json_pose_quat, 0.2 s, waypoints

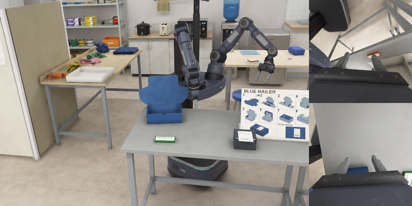R 259 -435 119, 7 6 -100, 61 -79 0, 69. L 480 116 180, -9 -49 -87, 99 -17 0, 70. Base. Camera 1257 -1963 912, -62 69 -39, 76 65 -5
{"right": {"position": [0.259, -0.435, 0.119], "rotation": [0.015, -0.946, -0.322, -0.043], "gripper": 0.069}, "left": {"position": [0.480, 0.116, 0.180], "rotation": [0.165, 0.738, 0.623, -0.198], "gripper": 0.070}, "base": [0.000, 0.000, 0.000]}

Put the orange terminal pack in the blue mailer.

{"right": {"position": [0.302, -0.395, 0.117], "rotation": [0.008, -0.950, -0.312, -0.026]}, "left": {"position": [0.479, 0.116, 0.180]}}
